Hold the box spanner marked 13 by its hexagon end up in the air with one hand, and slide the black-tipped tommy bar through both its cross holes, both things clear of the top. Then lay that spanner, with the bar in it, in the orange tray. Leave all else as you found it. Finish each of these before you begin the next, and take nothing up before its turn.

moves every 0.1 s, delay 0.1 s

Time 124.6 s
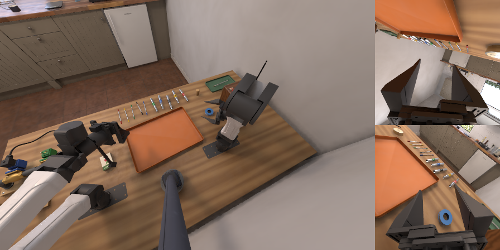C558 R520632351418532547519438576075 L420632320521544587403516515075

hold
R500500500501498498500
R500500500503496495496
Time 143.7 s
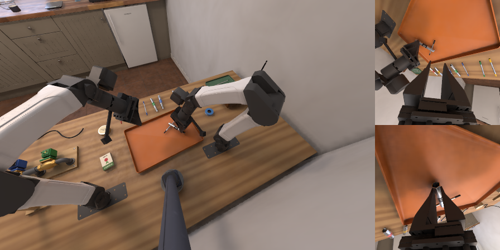C558 R487655331452588497450470419015 L445620323547584529415533542030

hold
hold
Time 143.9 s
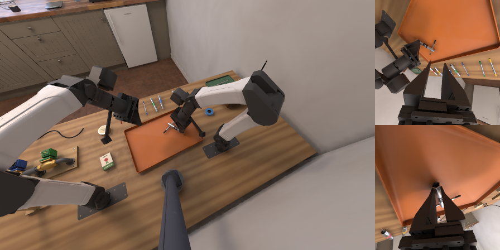C558 R486656331450587497450468419015 L445620323547584529415533542030

hold
R503505502501500498510
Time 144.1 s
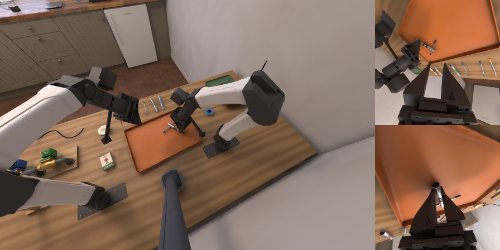C558 R486656331450587496450468419015 L445620323547584529415533542030

R502505502502500498509
R503506503502501498500
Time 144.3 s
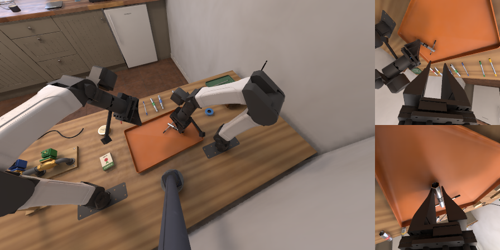C558 R486656330450586495451467419024 L445620323547584529415533542030

hold
R504505505503501498508
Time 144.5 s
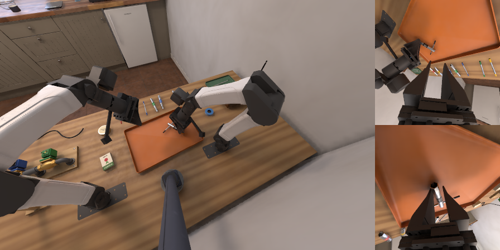C558 R486656330449586495451467420024 L445620323547584529415533542030

R504502505
R506500507
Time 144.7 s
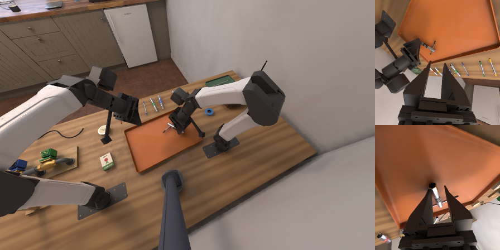C558 R486655330448585494451465420032 L445620323547584529415533542030

R508496507
R511489507
